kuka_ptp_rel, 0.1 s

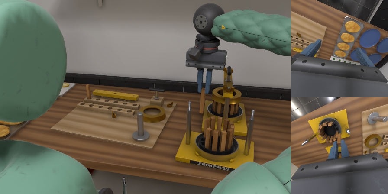R joints 121 60 -104 117 -71 94 -112, 651 -302 228, 0 1 -100, 22 98 1, 11. L joints 117 61 -92 105 108 -107 47, 696 376 317, 0 0 -100, 0 100 0, 110. Torso joints 549. Camera -158 -247 582, 89 14 -43, 14 -99 -2

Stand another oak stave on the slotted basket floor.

R: PTP_REL {A1 -0.47, A2 0.80, A3 -1.49, A4 1.18, A5 -1.46, A6 -1.73, A7 0.50}
R: GRIP(0.0)
